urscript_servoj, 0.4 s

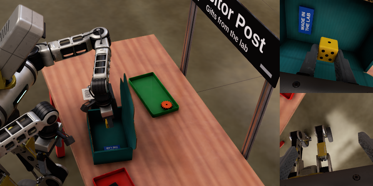R joints 141 55 -110 116 -55 98 -122, 336 -222 1072, 0 0 -100, 0 -100 0, 110. L joints 103 37 -98 113 -92 88 -77, 428 135 919, 18 9 -98, -46 89 0, 29. Torso joints 333. Base. Camera 814 -1048 2239, -16 72 -68, 96 27 6
servoj([2.4603, 0.9554, -1.9257, 2.0169, -0.9608, 1.7175, -2.1263]) # right
rq_move(0) # right
servoj([1.8005, 0.6477, -1.7135, 1.9650, -1.6074, 1.5423, -1.3496]) # left
rq_move(188) # left
set_torso([0.333])
set_base([0.000, 0.000, 0.0000])

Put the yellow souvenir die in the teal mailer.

servoj([2.4594, 0.9543, -1.9258, 2.0151, -0.9608, 1.7173, -2.1270]) # right
servoj([1.7406, 0.6491, -1.7491, 1.9738, -1.6796, 1.4951, -1.3325]) # left
rq_move(255) # left
set_base([0.000, 0.000, -0.0001])
